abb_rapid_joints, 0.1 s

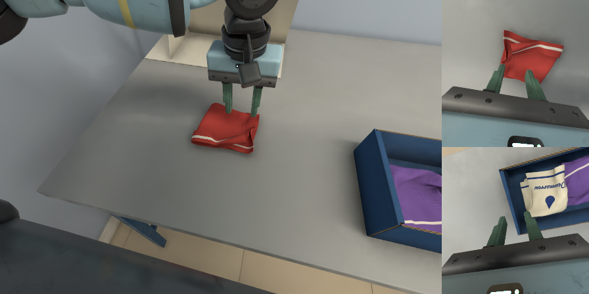R joints 139 80 -81 103 -83 110 -156, 446 -486 138, 1 1 -100, 0 100 1, 35. L joints 142 20 -99 93 106 -84 71, 528 50 75, -1 -4 -100, -1 100 -4, 40. Torso joints 254. Base. Head 14 55. Camera 229 17 363, 56 14 -82, 24 -97 0
T_ROB_R: MoveAbsJ [139.0,80.5,-80.7,102.6,-82.6,110.3,-156.4], vmax, fine, tool0;
T_ROB_R: g_MoveTo 35.4;
T_ROB_L: MoveAbsJ [142.4,20.2,-99.0,92.7,106.3,-83.9,71.1], vmax, fine, tool0;
T_ROB_L: g_MoveTo 40.2;
Set_torso [254.1];
Set_base [0.0,0.0,0.0];
Set_head [14.1,55.1];

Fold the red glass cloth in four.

T_ROB_L: MoveAbsJ [141.0,17.9,-99.2,91.4,105.2,-82.9,72.1], vmax, fine, tool0;
Set_base [0.0,-0.1,0.0];
